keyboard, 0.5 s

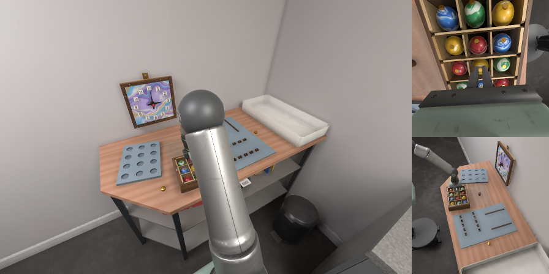R -59 631 567, 7 100 3, 37 0 -93, 8. Camera 704, 0 62 78, 100 0 0

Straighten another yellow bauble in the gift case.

> f3 z11
